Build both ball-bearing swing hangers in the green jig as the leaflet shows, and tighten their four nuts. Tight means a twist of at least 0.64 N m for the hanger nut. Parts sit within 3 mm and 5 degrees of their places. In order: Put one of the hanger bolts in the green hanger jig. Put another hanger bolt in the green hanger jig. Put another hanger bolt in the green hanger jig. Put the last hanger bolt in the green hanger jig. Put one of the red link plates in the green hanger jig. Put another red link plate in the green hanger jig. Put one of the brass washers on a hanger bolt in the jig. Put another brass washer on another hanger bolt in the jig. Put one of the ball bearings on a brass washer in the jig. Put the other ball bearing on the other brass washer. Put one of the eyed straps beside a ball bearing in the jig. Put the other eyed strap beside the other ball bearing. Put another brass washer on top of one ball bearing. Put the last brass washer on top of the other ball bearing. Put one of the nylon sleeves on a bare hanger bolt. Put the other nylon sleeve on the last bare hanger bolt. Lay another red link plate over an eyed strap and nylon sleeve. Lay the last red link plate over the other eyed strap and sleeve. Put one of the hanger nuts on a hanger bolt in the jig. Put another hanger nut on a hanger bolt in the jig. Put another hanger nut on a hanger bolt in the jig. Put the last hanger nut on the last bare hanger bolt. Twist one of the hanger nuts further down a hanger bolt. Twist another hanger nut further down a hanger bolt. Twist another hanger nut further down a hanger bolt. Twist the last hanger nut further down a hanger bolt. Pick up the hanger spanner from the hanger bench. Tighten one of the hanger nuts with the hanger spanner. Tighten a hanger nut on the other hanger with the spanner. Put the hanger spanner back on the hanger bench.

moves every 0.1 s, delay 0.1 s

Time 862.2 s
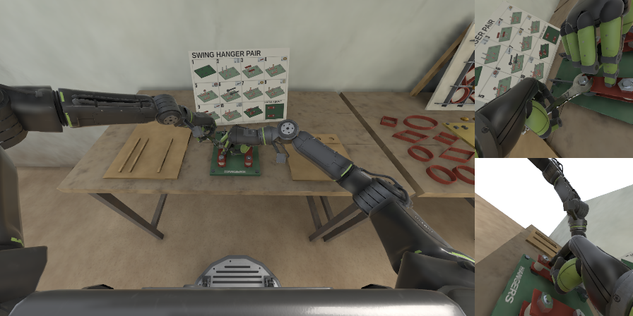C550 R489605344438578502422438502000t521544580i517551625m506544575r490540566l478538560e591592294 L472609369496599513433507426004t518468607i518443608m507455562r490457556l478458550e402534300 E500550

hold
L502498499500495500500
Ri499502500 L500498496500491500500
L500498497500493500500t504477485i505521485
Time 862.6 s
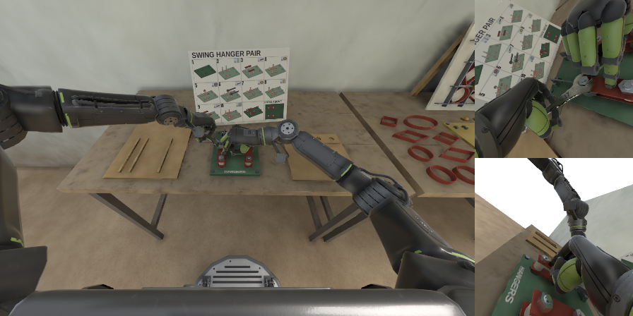C550 R489605344438578502422438502000t521544580i517551625m506544575r490540566l478538560e591592294 L471609368496599513437507423004t517468607i518442608m507455562r490457556l478458550e401534300 E500550

Ri499501500
hold
hold
L503498501500503500500
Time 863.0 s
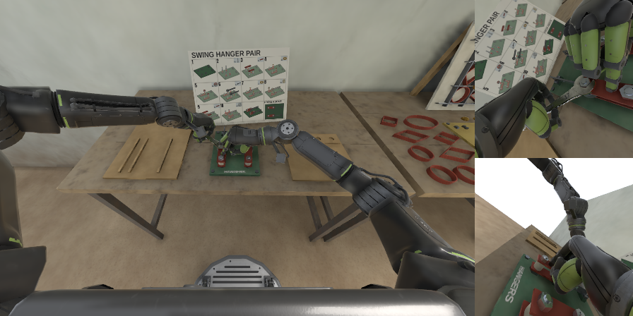C550 R489605344438578502422438502000t521544580i517551625m506544575r490540566l478538560e590592294 L471608368495599513440507421004t517467607i518442608m507455562r490457556l478458550e401534299 E500550

L504497502500505500500
Ri499500500 L501497501500501500500
L498497498500496499500
Ri499500499 L497497497500494499500
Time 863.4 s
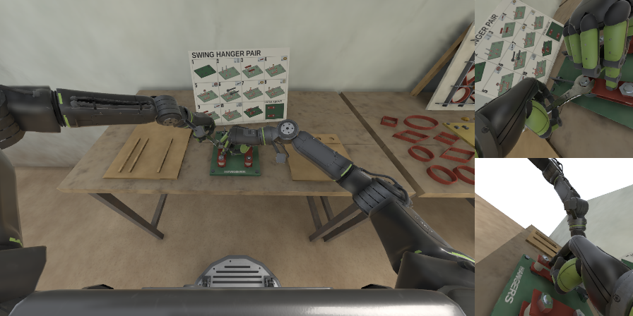C550 R489605344438578502422438502000t521544580i516552626m506544575r490540566l478538560e590592294 L470608368496599513440508420004t518467607i518442608m507455562r490457556l478458550e401534299 E500550

Ri500498499 L497498498500494500500
Ri500497498 L498499501500499501500
Ri499499499 L500499503500505500500e503496501
L501498505500506500500
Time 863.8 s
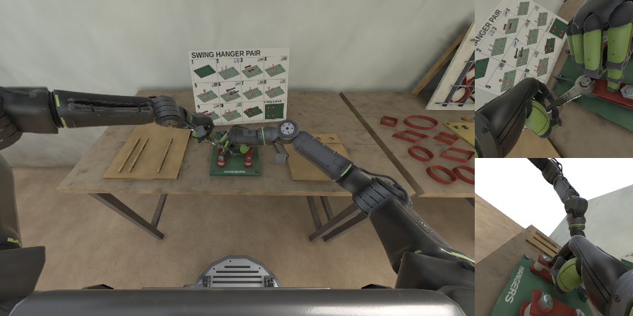C550 R489605344438578502422438502000t521544580i517551625m506544575r490540566l478538560e590592294 L470608368495599513440507421004t518467607i518442608m507455562r490457556l478458550e401533299 E500550

L501498504500505500500
L498498502500500500500
L495498500500495500500
L494498498500493500500
